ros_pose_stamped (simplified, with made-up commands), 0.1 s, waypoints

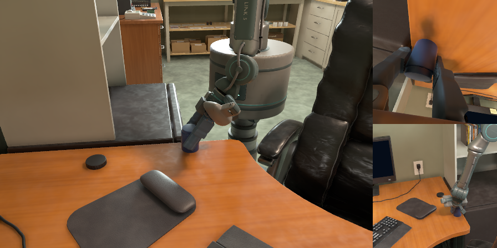R 567 112 32, 39 -37 -84, 70 71 1, 52. Camera 1096 528 468, -68 -55 -48, -63 78 -1
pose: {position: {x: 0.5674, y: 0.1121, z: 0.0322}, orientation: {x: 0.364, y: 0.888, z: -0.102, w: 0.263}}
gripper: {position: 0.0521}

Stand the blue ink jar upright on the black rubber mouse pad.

pose: {position: {x: 0.5756, y: 0.1130, z: 0.0519}, orientation: {x: 0.363, y: 0.888, z: -0.102, w: 0.264}}
gripper: {position: 0.0430}
